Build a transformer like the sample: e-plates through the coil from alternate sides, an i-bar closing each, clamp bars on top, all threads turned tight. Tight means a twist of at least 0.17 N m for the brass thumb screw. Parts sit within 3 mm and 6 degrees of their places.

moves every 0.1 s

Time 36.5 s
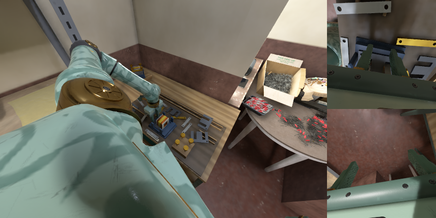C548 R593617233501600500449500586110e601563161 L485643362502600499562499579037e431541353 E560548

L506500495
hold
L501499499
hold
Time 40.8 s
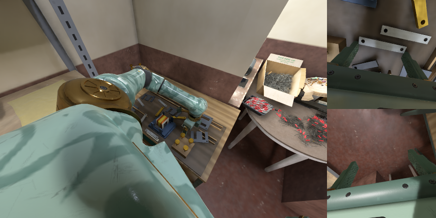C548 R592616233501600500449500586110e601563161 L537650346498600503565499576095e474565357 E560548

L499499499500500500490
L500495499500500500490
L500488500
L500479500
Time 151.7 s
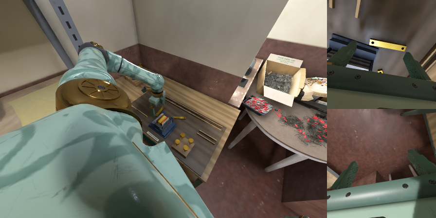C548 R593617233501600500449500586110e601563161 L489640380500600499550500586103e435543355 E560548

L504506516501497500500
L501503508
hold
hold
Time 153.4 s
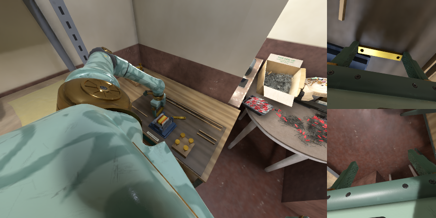C548 R593617233501600500449500586110e601563161 L490648382500600501549499587095e441547357 E560548

L500498500500500500490
L500493500500500500490
L500486499
L499476493500501500500
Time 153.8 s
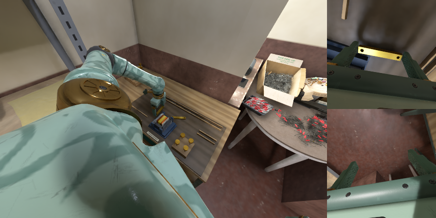C548 R593617233501600500449500586110e601563161 L490645382500600501549499587095e439546356 E560548

L498467486500502500500
L497463476500504500500
L496465467499507500500
L496477463499508500500
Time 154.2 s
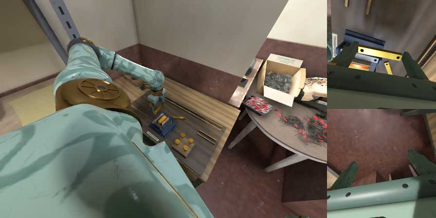C548 R593617233501600500449500586110e601563161 L489629371500600501556499583095e430539353 E560548

L496491463499507500500
L497503472499505500500
L498508482499503500500
L499506490
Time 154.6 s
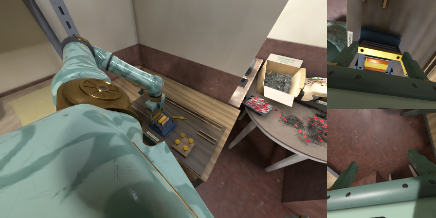C548 R593617233501600500449500586110e601563161 L488631360500600501561499579095e427537351 E560548

L499501497500501500500
hold
hold
L501501499
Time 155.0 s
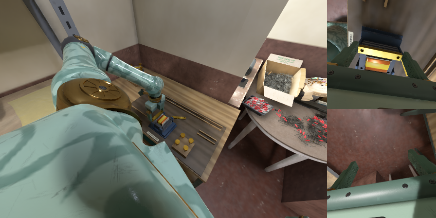C548 R593617233501600500449500586110e601563161 L488631360500600501562499579095e427537351 E560548

L502503498
L503503497499501500500
L503503498
L501502499
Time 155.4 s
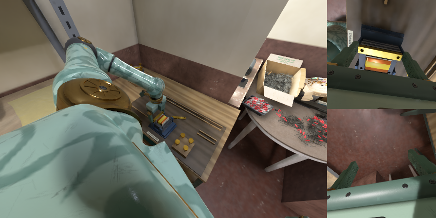C548 R593617233501600500449500586110e601563161 L489633359500600500562500578095e429538352 E560548

L500502499
L500502499
L500502499
L500501500
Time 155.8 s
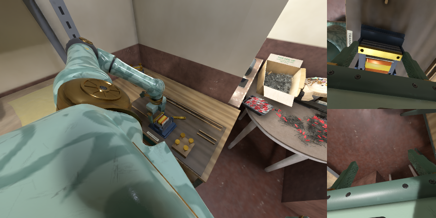C548 R593617233501600500449500586110e601563161 L489634359500600500562500578095e429539352 E560548

L500500500500500500510
L500500500500500500507
hold
hold
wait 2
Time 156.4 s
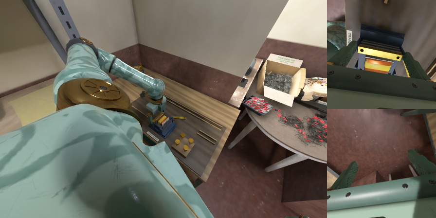C548 R593617233501600500449500586110e601563161 L489634359500600500562500578102e429539352 E560548

L505492501500504500500
L513484503500511500500
L525476507500520500500
L536471510500528501500
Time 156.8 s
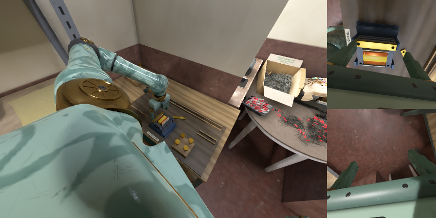C548 R593616233501600500449500586110e601563161 L495627360500600500575500566102e431539353 E560548

L543479512500533501500
L546494513500536500500e538513515
L545514513501535499500e542515513
L540529512501531499500e543518510
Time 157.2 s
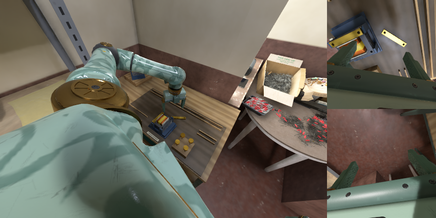C548 R593617233501600500449500586110e601564161 L515625366500600500598500519102e447546359 E560548

L527536507500523500500
L517534504501514500500
L507527501501506499500
L501518500
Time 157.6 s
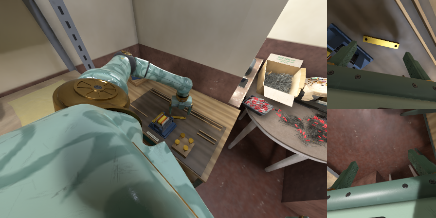C548 R592616233501600500449500586110e601563161 L523637368499600499600501495102e459553360 E560548

L498509500
hold
hold
hold
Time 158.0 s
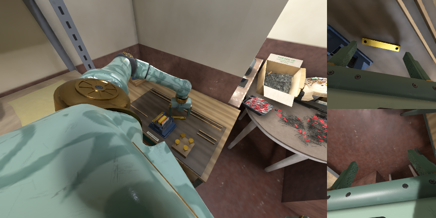C548 R593616233501600500449500586110e601563161 L523641368500600500600500495102e459553360 E560548

L500503500
L500507500
L500512500
L499514500
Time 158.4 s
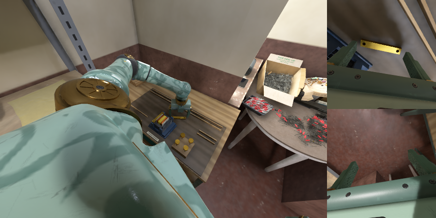C548 R593616233501600500449500586110e601563161 L523645368500600500600500495102e460555360 E560548

L499512500500500499500
L500508500
L500504499
L500501499500500500460
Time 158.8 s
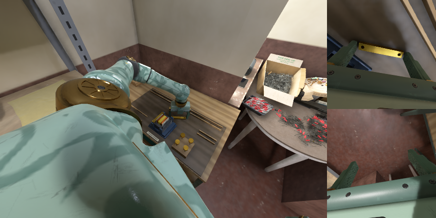C548 R593616233501600500449500586110e601563161 L523648368501600500600499495100e461557360 E560548

L500500500500500500460
L500500500500500500490
L500500500501500500490
L500498500501500500490
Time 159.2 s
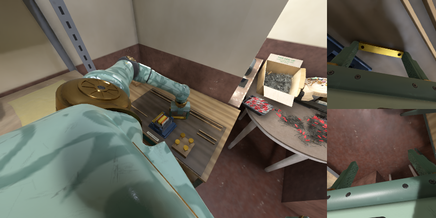C548 R593616233501600500449500586110e601563161 L523648368501600500600499495095e461557360 E560548

L500492500
L499483499
L496469496500496500500
L492457492499489500500
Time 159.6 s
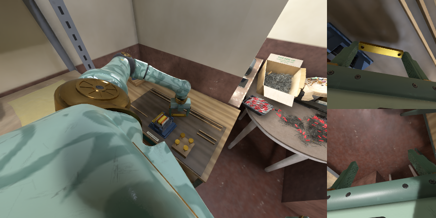C548 R592616233501600500449500586110e601563161 L522638367501600501600499500095e458553360 E560548

L486452485499480500500
L480454477499472500500
L476465472499466501500
L474478470499463501500
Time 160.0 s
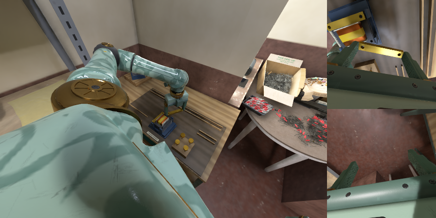C548 R593616233501600500449500586110e601563161 L513621357501600501590499544095e445545359 E560548

L474495471499465501500
L477508474499468501500
L483517480499477500500
L490522488500487500500
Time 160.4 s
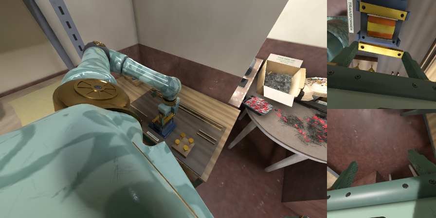C548 R593616233501600500449500586110e601563161 L505625347500600501565499576095e439543357 E560548

L495519494500493500500
L499513498
L500507499
hold
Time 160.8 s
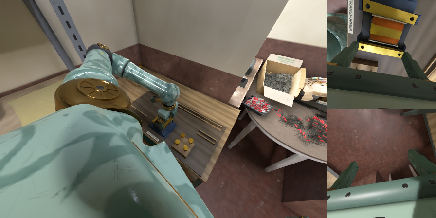C548 R593616233501600500449500586110e601563161 L504631346500600501562500579095e440545357 E560548

L499499500
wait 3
L500499500
hold
hold
L499500501
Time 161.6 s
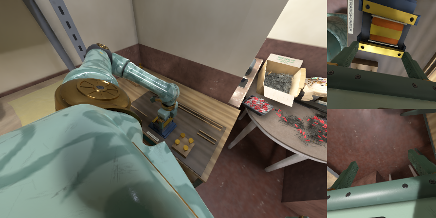C548 R593616233501600500449500586110e601563161 L504631347500600501562499579095e440545357 E560548

L498501502499500500500
L497502502
L497503502499500500500
L498503501
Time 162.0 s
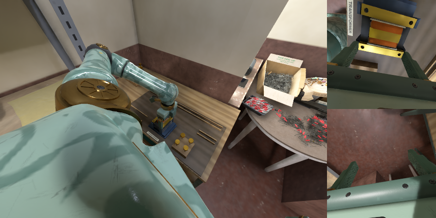C548 R593616233501600500449500586110e601563161 L503632348500600499562501578095e439545357 E560548

L498502500
L499502500
L500502500
hold
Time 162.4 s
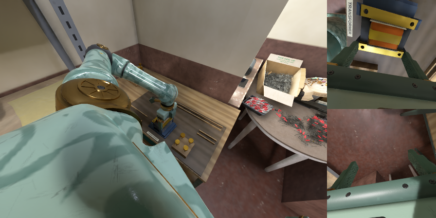C548 R593616233501600500449500586110e601563161 L503633348500600499562501578095e439545357 E560548

L499500500500501500510
L499500500500501500507
hold
hold
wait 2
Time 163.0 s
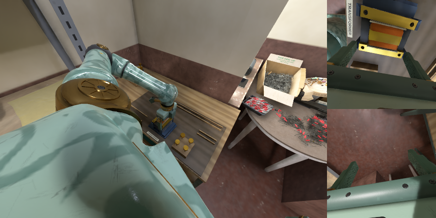C548 R593616233501600500449500586110e601563161 L502633348500600499563501578102e439545357 E560548

L504494497
L508487493
L513479489501499500500
L516472488
